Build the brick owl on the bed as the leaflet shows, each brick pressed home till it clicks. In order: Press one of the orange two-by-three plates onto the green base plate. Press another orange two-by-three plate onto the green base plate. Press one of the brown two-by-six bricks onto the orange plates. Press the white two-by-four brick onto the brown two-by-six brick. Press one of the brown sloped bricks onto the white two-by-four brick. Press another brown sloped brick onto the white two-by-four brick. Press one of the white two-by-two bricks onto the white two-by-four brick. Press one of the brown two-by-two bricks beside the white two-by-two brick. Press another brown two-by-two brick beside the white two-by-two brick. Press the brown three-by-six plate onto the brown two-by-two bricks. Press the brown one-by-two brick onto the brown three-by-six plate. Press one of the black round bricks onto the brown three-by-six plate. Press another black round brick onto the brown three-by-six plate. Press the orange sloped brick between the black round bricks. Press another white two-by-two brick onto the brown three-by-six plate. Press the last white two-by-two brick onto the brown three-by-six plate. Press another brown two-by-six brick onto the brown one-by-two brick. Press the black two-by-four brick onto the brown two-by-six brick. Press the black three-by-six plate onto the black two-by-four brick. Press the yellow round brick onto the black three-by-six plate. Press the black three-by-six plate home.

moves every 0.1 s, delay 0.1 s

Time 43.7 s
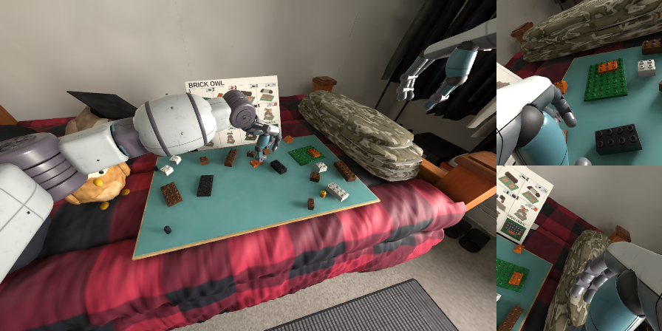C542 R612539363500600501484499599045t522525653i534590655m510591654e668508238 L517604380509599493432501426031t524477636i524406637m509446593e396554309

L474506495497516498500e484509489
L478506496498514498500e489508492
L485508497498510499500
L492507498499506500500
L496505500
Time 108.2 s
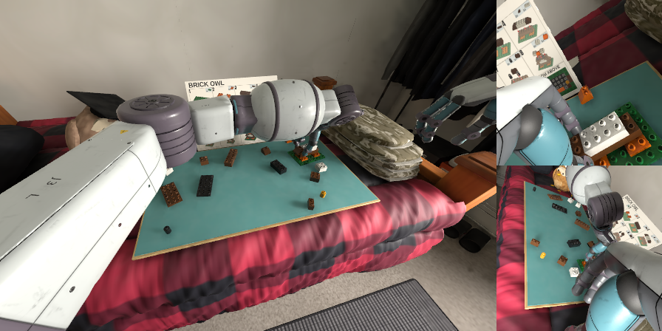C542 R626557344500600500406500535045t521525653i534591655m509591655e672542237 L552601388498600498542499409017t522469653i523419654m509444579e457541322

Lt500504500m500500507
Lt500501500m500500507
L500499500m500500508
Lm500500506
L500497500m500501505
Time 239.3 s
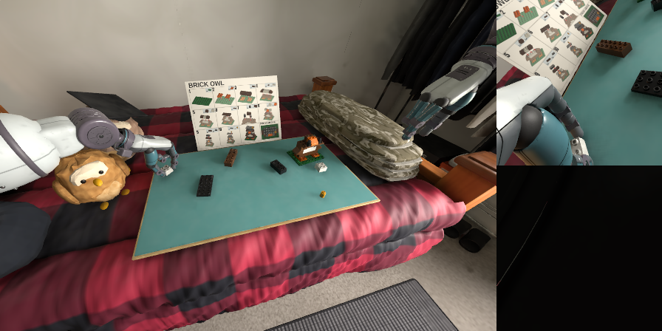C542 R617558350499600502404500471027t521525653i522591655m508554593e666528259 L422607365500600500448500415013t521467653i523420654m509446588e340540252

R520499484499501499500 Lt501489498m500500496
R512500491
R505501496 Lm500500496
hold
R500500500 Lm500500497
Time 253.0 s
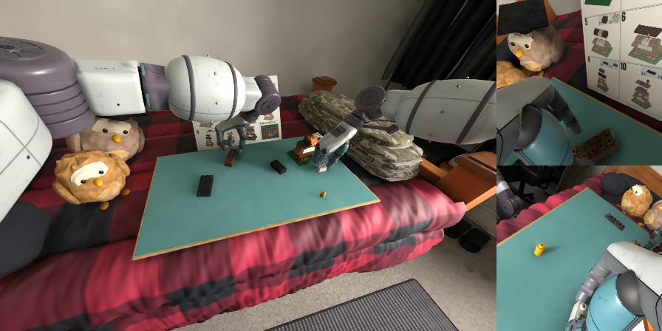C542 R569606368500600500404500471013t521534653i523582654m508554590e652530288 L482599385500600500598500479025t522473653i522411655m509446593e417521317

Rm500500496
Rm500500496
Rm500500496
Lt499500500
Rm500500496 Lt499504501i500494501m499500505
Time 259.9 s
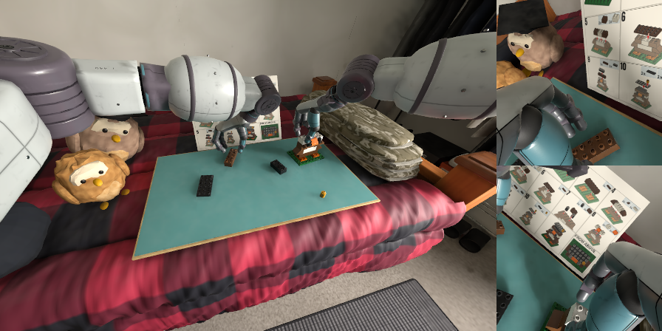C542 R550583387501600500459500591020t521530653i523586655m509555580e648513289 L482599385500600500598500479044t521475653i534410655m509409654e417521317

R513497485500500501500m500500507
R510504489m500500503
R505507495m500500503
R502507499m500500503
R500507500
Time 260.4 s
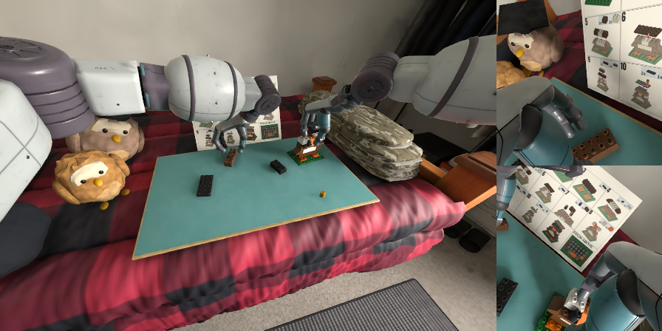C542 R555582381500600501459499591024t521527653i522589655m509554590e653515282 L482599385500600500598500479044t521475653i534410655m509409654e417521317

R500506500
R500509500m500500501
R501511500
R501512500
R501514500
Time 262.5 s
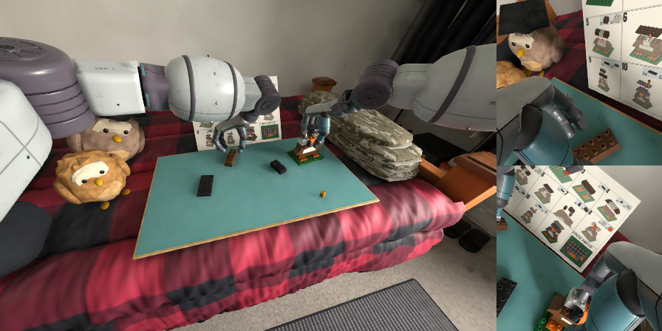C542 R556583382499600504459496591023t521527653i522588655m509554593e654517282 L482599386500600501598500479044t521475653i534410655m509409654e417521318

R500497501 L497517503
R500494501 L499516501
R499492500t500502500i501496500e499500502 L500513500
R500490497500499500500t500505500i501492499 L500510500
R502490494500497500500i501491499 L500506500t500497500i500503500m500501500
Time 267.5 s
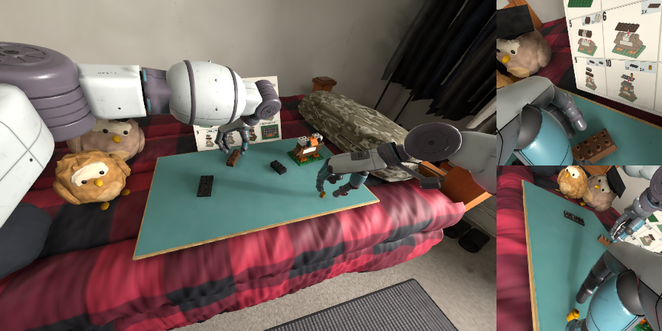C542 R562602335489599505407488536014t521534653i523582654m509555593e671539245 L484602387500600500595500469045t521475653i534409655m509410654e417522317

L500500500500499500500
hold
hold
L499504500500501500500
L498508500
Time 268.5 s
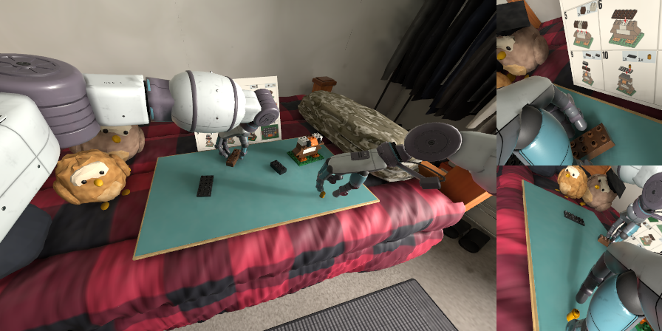C542 R562602335489599505407488536014t521534653i523582654m509555593e670538245 L484608387500600500595500468045t521475653i534409655m509410654e417526318

hold
hold
Lt500495500i500504500m500504500
Lt500493500i500505500m500505500
Li500505500m500505500
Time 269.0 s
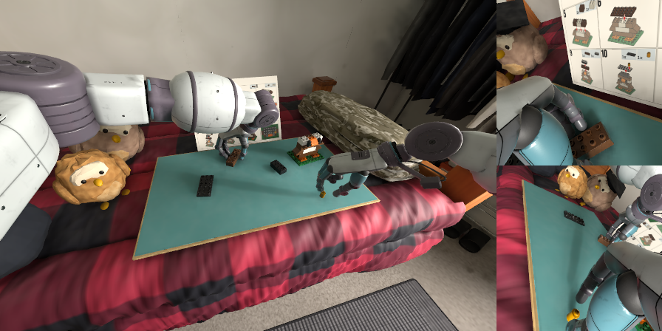C542 R562601335489599505407488536014t521534653i523582654m509555593e671539245 L484608386500600500595500468043t521474653i534410655m509410654e417525318

Lt500495500i500505500m500505500
Lt500496500i500505500m500505500
Lt500496500i500505500m500505500
Lt500501500i500501500m500501500
Lt501488497i499506498m499505498
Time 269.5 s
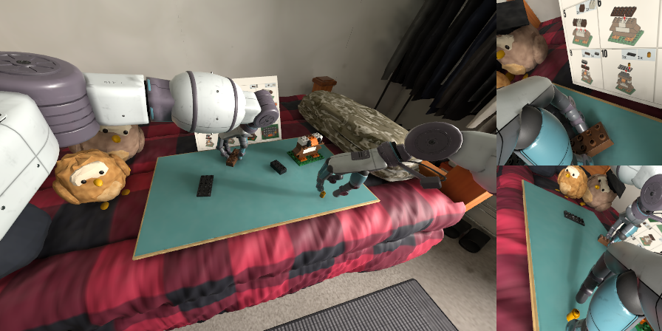C542 R562601335489599505407488536014t521534653i523582654m509555593e671539245 L484608387500600500595500468029t521468654i534417655m509418655e417525318

Lt502474492i498512496m499511495
Lt504464487i498517495m499516493
hold
Li498518495m499517494
hold
hold
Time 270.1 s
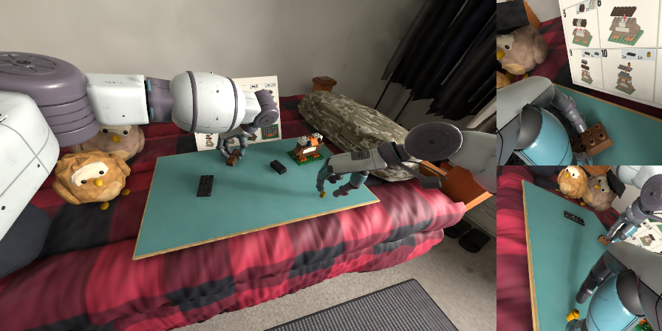C542 R562601335489599505407488536014t521534653i523582654m509555593e671539245 L484608386500600500595500468025t521464653i534419655m509419654e417525318

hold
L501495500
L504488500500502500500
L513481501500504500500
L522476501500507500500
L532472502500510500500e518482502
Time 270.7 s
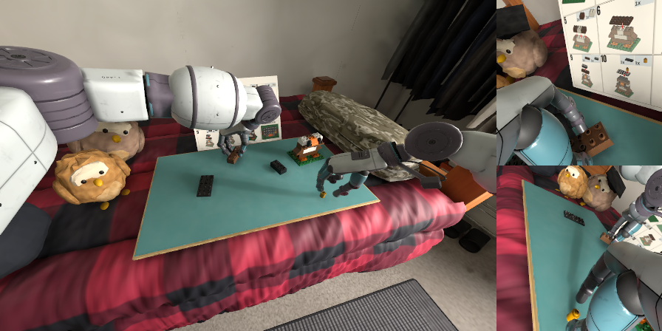C542 R562601335489599505407488536014t521534653i523582654m509555593e671538245 L486604387500600500594500465025t521464653i534419655m509419654e418523318

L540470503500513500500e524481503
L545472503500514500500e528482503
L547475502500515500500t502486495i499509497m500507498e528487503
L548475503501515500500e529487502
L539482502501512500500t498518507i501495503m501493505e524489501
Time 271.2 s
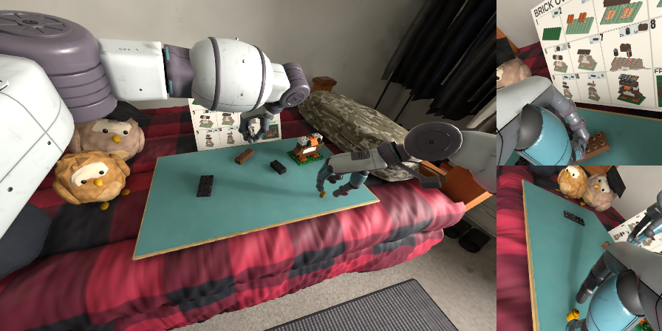C542 R562601335489599505407488536014t521534653i523582654m509555593e670538245 L507589388499600500583501444000t523441646i532430652m508433649e431514319

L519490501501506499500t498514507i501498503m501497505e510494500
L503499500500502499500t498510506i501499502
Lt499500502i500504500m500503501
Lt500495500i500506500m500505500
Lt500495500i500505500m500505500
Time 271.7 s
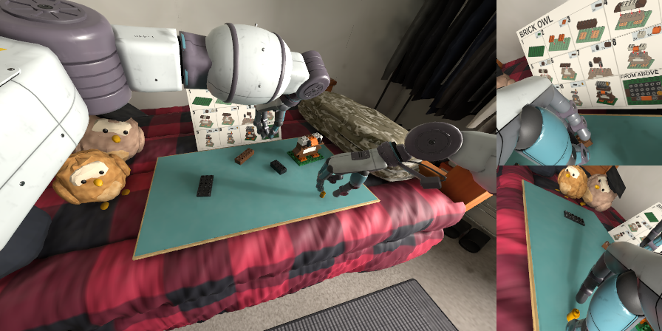C542 R562601335489599505407488536014t521534653i523582654m509555593e671539245 L518584388500600500576501435003t521453653i534429655m509431655e437511319

Lt500501500i500501500m500499500
L498500500t500506500i500495500m500493500
L494500500t500510500i500491500m500490500
L489503500500499500500t500512500i500489500m500489500
L483508499t500512500i500489500m500489500
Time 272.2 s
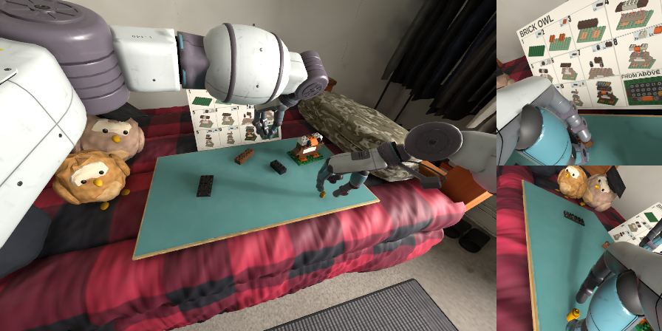C542 R562601335489599505407488536014t521534653i523582654m509555593e670539245 L516584388500600501576501435006t521455653i534428655m509428655e435511319

L477515499500499500500t500512500i500489500m500489500
L472519499500498500500t500511500i500489500m500488500e479506498
L472522499499498500500t500509500i500491500
L473522499499498500500
L478522499m500498500
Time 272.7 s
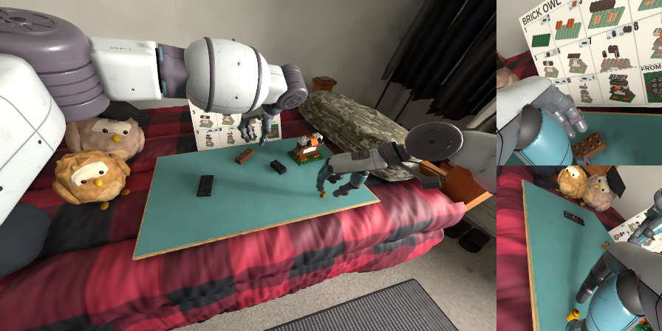C542 R562601335489599505407488536014t521534653i523582654m509555593e671539245 L504592388500600500578501437040t521472653i534411655m509411655e425515318

L484519500500499500500
L490514500
L496509499
L499505499e500500500
Le501498500
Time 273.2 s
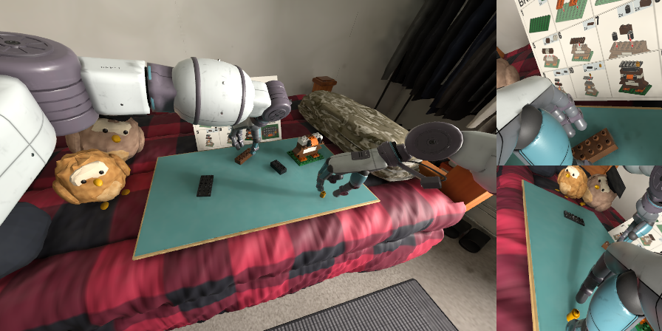C542 R562601335489599505407488536014t521534653i523582654m509555593e671539244 L496601388500600500579500439045t521475653i534409655m509409655e419520318

hold
hold
L498502502
L497505503
L497509502
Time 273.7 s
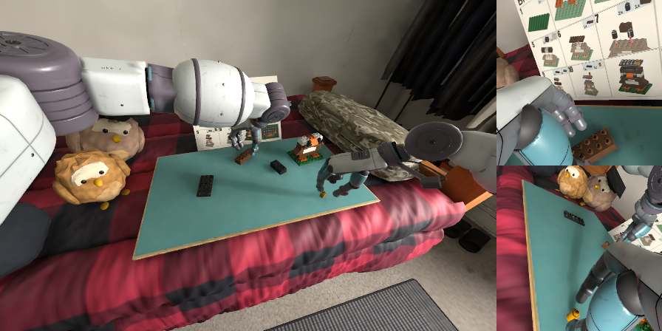C542 R562601335489599505407488536014t521534653i523582654m509555593e670539245 L496602388500600500579500439045t521475653i534409655m509409655e419520318

L498512501
L499513501
L499511500
L500508500
L500505500
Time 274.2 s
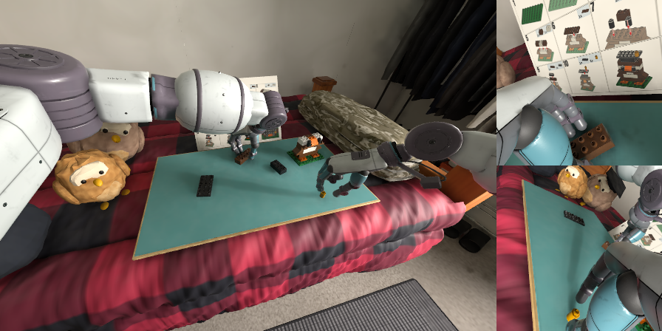C542 R562601335489599505407488536014t521534653i523582654m509555593e671539245 L495608388500600500579500439045t521475653i534409655m509409655e419523318

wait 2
Lt500497500i500502500m500502500
Lt500494500i500505500m500505500
Li500505500m500505500
Lt500495500i500505500m500505500
Lt500496500i500505500m500505500
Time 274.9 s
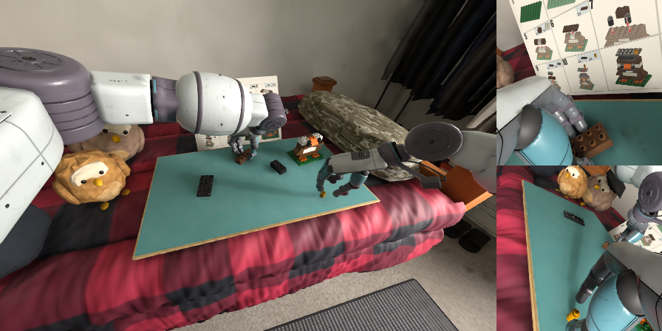C542 R562601335489599505407488536014t521534653i523582654m509555593e671539245 L495608389500600500579500439037t521470653i534413655m509413655e419524318

Lt500496500i500505500m500505500
Lt500496500i500505500m500505500
Lt500499500i500501500m500501500
Lt501486496i499506498m499506497
Lt503473491i498512496m499512495
Lt504464487i498517495m499516493
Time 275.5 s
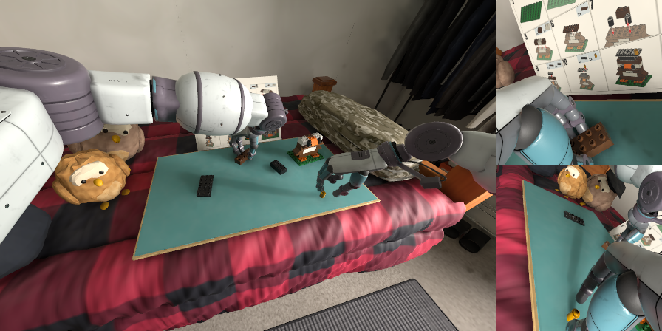C542 R562601335489599505407488536014t521534653i523582654m509555593e671539245 L495608389500600500579500439028t521467653i534418655m509418655e419524318

Lt504466487i498517494
Li498518494m499517493
hold
Lt503467488
L500499500
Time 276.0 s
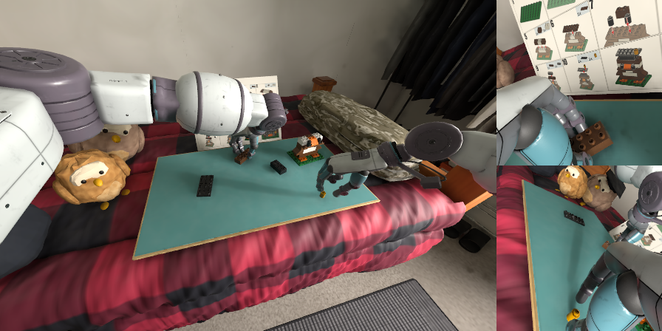C542 R562601335489599505407488536014t521534653i523582654m509555593e671539245 L495608389500600500579500439025t522464653i534419654m509419654e419524318

L501494500e500493499
L503488500500501500500e501490499
L511478500500503500500e506487500
L520471501500505500500e510484500
L531467502500507500500e517483501
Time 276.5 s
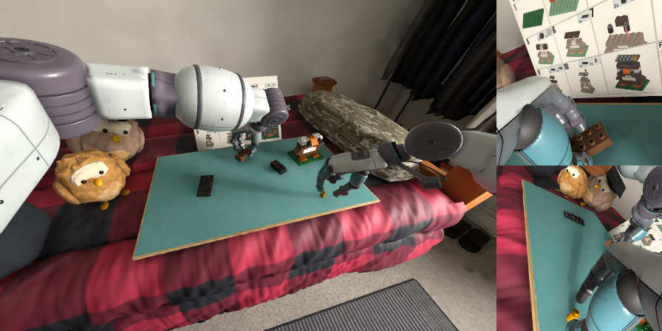C542 R562601335489599505407488536014t521534653i523582654m509555593e671539245 L497603389500600500578500437025t521464653i534419654m509419654e420520318

L538467502500508500500e523484502
L544468502500510500500e529485503
L546471502501511500500e529487502
L548473502501511500500e532489503
L550476502501511499500e533493502
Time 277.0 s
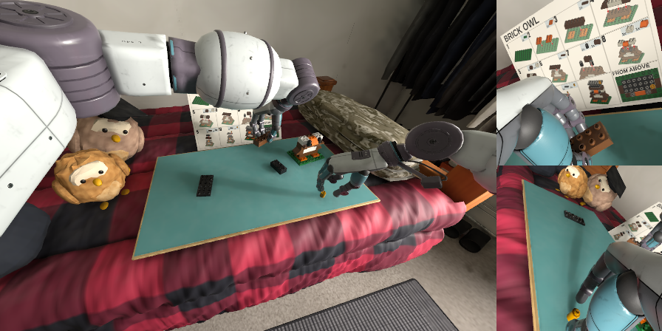C542 R562601335489599505407488536014t521534653i523582654m509555593e670539244 L518586390500600500566500425025t521464653i534419654m509419654e433512319

L551481502500512499500e531510504
L552482503501512500500e531522505
L552488503501512499500e534520504
L552493503501512499500e537510501
L545501502501511500500e533506499
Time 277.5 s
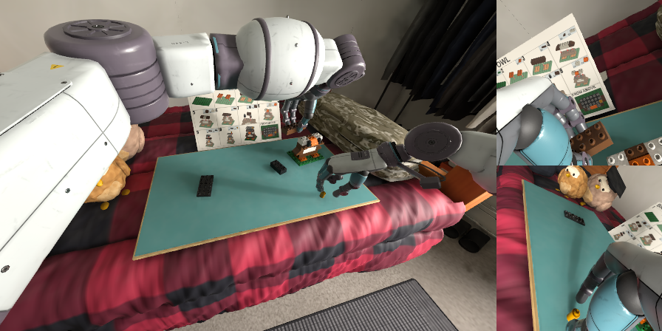C542 R562601335489599505407488536014t521534653i523582654m509555593e671538245 L545576391500600500549500413025t521464653i534419654m509419654e452517321

L536510501501508500500e526506498
L521515501501505499500
L508514501
L500509501
hold
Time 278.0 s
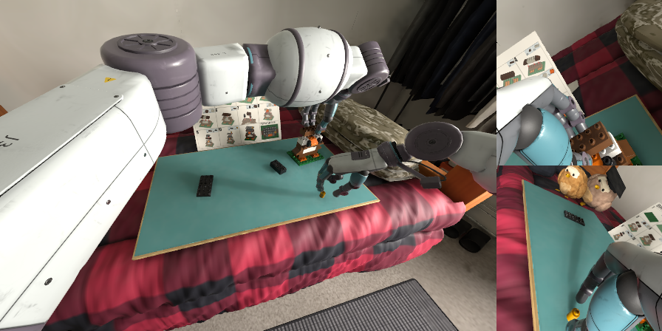C542 R562601335489599505407488536014t521534653i523582654m509555593e670539245 L561580392500600501537501407025t521464653i534419654m509419654e464520320

hold
hold
L501502500
L501504499500499501500e501509500
L501505499e502514501
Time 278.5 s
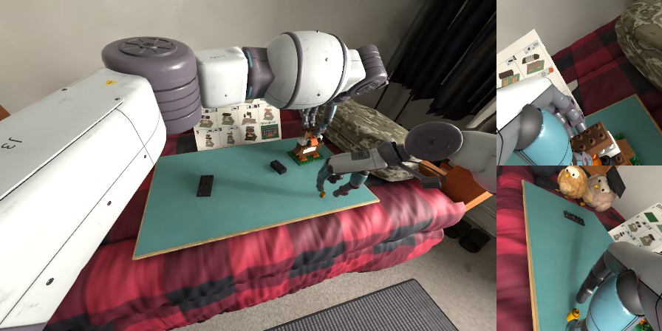C542 R562601335489599505407488536014t521534653i523582654m509555593e671539245 L562581392501600501537501407025t521464653i534419654m509419654e464521321

L500507500e499514501
L500507500
L500505500
hold
hold
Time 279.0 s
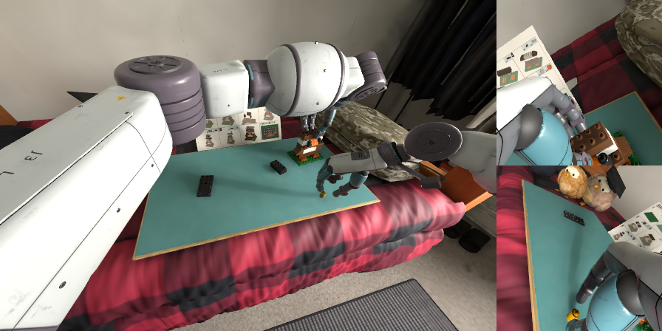C542 R562601335489599505407488536014t521534653i523582654m509555593e671538245 L562584391500600501538501407025t521464653i534419654m509419654e464526321

L500502500
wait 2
L500505500
L500507500
L500509500
L500511500
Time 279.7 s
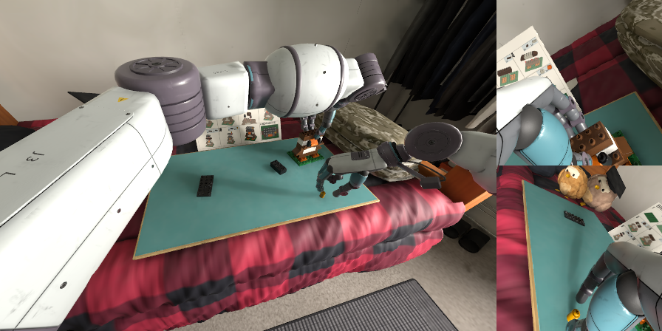C542 R562601336489599505407488536014t521534653i523582654m509555593e671539245 L562584392500600502538502407025t521464653i534419654m509419654e465527322

L500514500
L501516500
L501518500
L501520500
L501522500
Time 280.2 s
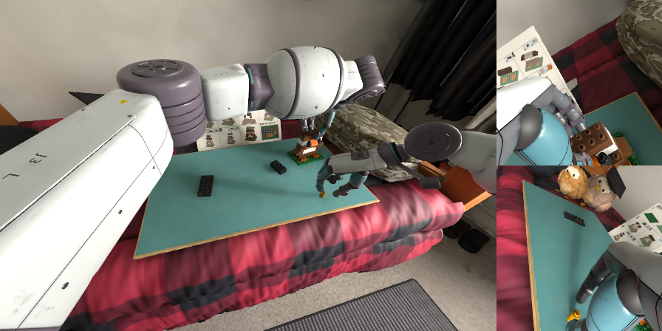C542 R562601336489599505407488536014t521534653i523582654m509555593e671539246 L562585392500600503538503407025t521465653i534420654m509420653e465528322

L501524500
hold
hold
hold
L501522500
L501524500
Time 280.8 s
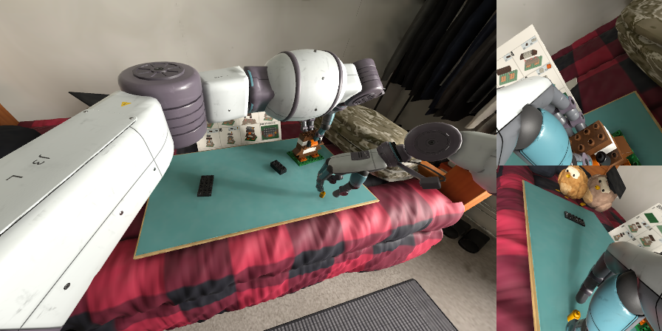C542 R562601336489599505407488536014t521534653i523582654m509555593e671539246 L562586392500600503538503408025t521466653i534420653m509420652e465529322

hold
hold
hold
hold
L501513499
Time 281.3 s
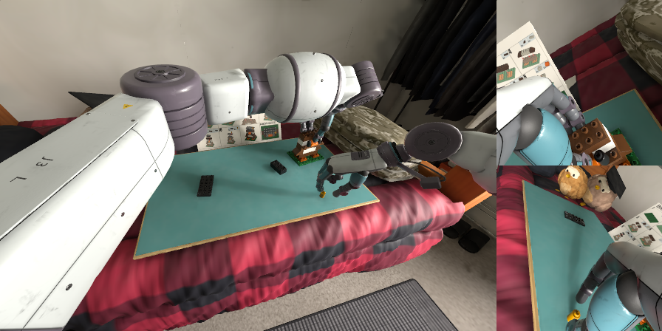C542 R562601336489599505407488536014t521534653i523582654m509555593e671539245 L562588392500600502538502408025t521465653i534420654m509419653e465529322

L501508499
L501504499
L501500499t503473492i498513497m499512497
L501500499t501491498i499504499m500504499
Lt500500499i500500499m500500499
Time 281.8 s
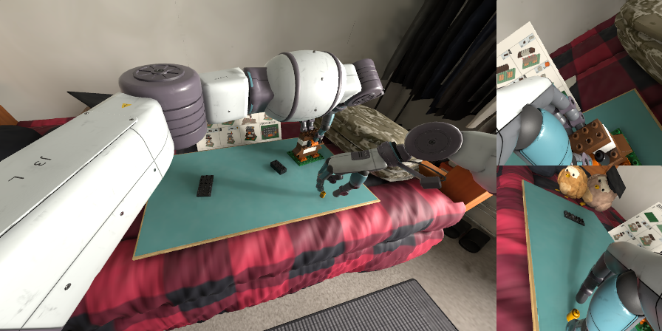C542 R562601335489599505407488536014t521534653i523582654m509555593e671539245 L561587391500600502538502407026t521466653i533419654m509419653e464529321

Lt500500499i500499500m500499500
Lt500500499m500499500
Li500499500m500499500
Lt500502500i500497500m500497500
Lt500506501i500493500m500494500
Lt501507501m500493501
